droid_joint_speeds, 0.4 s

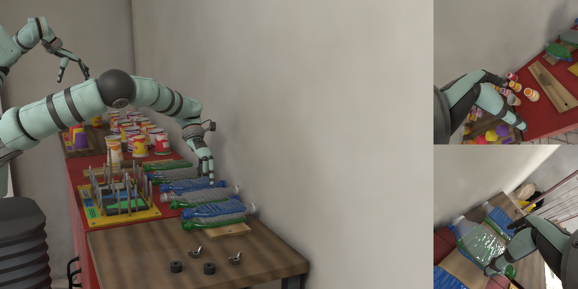R joints 118 57 -123 76 -119 112 -82, 570 -360 100, 1 0 -100, -19 -98 0, 60, tips 13 -11 103, 13 89 104, 5 36 62. L joints 116 93 -56 121 141 -118 98, 398 250 341, 0 0 -100, -100 0 0, 81, tips 13 10 103, 18 -89 104, 3 -90 105. Torso joints 222. Base. Camera -54 -1397 506, 52 82 -25, 84 -54 -2

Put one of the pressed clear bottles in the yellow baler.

[-0.19, -0.03, 0.05, 0.00, -0.02, -0.16, 0.15, 0.25, 0.000, 0.000, 0.000, 0.000, 0.000, 0.000, 0.000, 0.000, 0.000, 0.00, 0.00, 0.00, 0.00, 0.00, 0.00, 0.00, 0.00, 0.000, 0.000, 0.000, 0.000, 0.000, 0.000, 0.000, 0.000, 0.000, 0.000, 0.000, 0.000, 0.000]
